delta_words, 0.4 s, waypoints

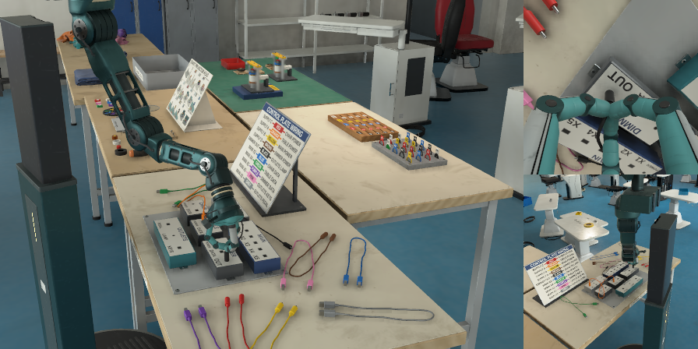R -99 846 1534, 0 100 0, -49 0 87, 0, tips 0 -9 136, 4 3 135, -8 5 137. Base. Camera 1744, 0 37 93, 100 0 0

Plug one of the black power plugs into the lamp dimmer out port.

R up 1 open 21t500487500i514508501m489506500 B500500500
